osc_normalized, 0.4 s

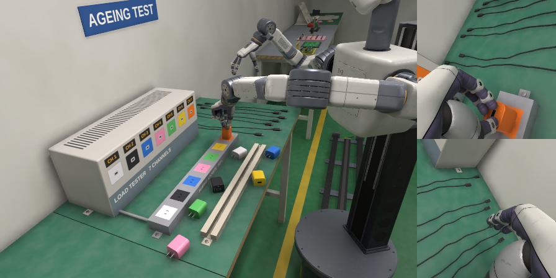R 353 -483 212, 0 0 -100, 100 0 0, 96, tips 15 -12 123, 21 106 124, 4 106 125, -13 107 122, -28 104 102. L 525 -155 96, 1 -1 -100, -24 97 -1, 8, tips 14 -36 124, 23 -58 125, 7 -59 125, -10 -40 66, -21 -39 60. Base. Camera 725 856 608, -10 -87 -49, -99 16 -7

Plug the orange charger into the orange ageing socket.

[0.000, 0.000, 0.000, 0.000, 0.000, 0.000, -1.00, 0.000, 0.000, 0.000, 0.000, 0.000, 0.000, 0.000, 0.000, 0.000, 0.000, 0.000, 0.000, 0.000, 0.000, 0.000, 0.000, -0.005, 0.129, 0.000, 0.000, 0.000, 0.84, -0.001, 0.063, 0.006, 0.007, -0.072, 0.009, 0.001, -0.074, 0.008, 0.001, -0.001, -0.006, 0.007, -0.001, -0.011, 0.000, 0.000, 0.000]
